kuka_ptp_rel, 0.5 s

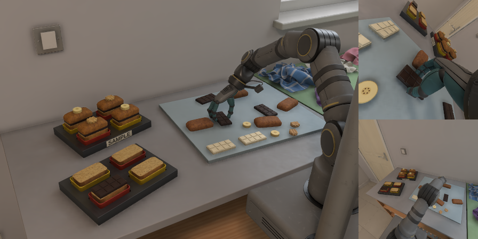R joints 21 47 15 78 30 60 -107, 544 17 28, 0 0 -100, 17 99 0, 38, tips 13 14 104, 18 65 105, 3 65 105. Torso joints 535. Base. Camera -397 692 693, 76 -41 -51, -47 -88 1

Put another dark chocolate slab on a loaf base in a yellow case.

PTP_REL {A1 -4.71, A2 -12.08, A3 1.80, A4 10.19, A5 2.94, A6 -6.72, A7 11.43}
GRIP(23.7)
